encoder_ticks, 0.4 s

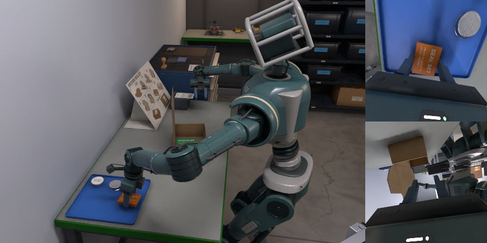R joints 77 47 -88 52 -29 108 -111, 470 -269 173, -45 81 -37, -87 -49 -1, 40. L joints 96 78 -120 103 -103 56 -136, 431 434 32, 21 4 -98, 25 -97 1, 57. Torso joints 386. Base. Camera -200 1126 863, 43 -77 -48, -87 -49 -1
2925,2583,1042,2637,1713,3272,780,40,3141,2931,678,3220,876,2689,506,57,386,0,0,2048

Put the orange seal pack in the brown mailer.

2925,2583,1042,2636,1713,3272,780,40,3175,2953,708,3242,895,2751,490,55,386,0,0,2048
